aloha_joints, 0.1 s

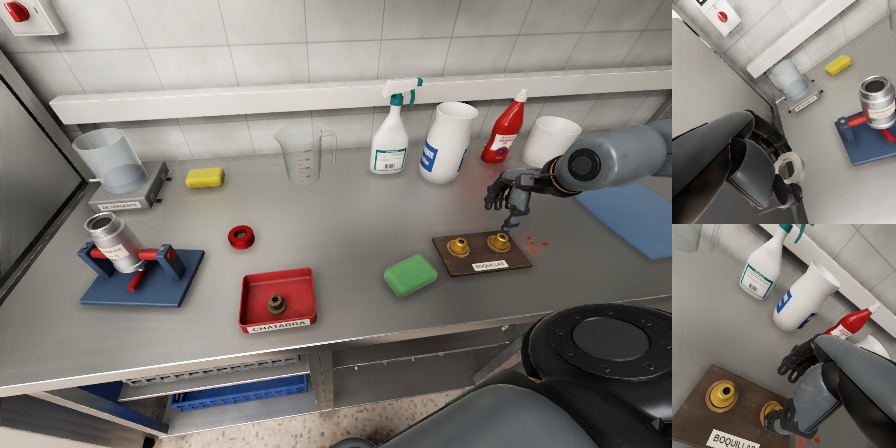R joints 51 144 -83 121 -72 26 -164, 365 -510 114, -2 2 -100, 90 -43 -3, 50, tips 16 14 124, 27 80 125, 6 80 125, -16 80 121. L joints 122 109 -116 115 97 -55 19, 554 403 233, -2 0 -100, -99 15 2, 37, tips 17 -18 123, 26 -73 125, 6 -71 124, -14 -43 56. Torso joints 636. Base. Head -24 46. Camera 123 -32 512, 64 -28 -72, -40 -92 0
[2.127, 1.904, -2.019, 2.002, 1.688, -0.955, 0.334, 0.39, 0.017, -0.018, 0.123, 0.026, -0.073, 0.125, 0.006, -0.071, 0.124, -0.014, -0.043, 0.056, 0.898, 2.517, -1.453, 2.110, -1.256, 0.459, -2.868, 0.52, 0.016, 0.014, 0.124, 0.027, 0.080, 0.125, 0.006, 0.080, 0.125, -0.016, 0.080, 0.121, 0.636, 0.000, 0.000, 0.000, -0.415, 0.802]

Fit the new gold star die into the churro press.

[2.127, 1.901, -2.019, 1.999, 1.688, -0.954, 0.333, 0.23, 0.018, -0.031, 0.121, 0.025, -0.067, 0.124, 0.006, -0.064, 0.122, -0.013, -0.043, 0.056, 0.881, 2.499, -1.524, 2.047, -1.282, 0.396, -2.837, 0.52, 0.016, 0.013, 0.124, 0.026, 0.080, 0.125, 0.006, 0.080, 0.125, -0.016, 0.079, 0.121, 0.636, 0.000, 0.000, 0.000, -0.412, 0.801]
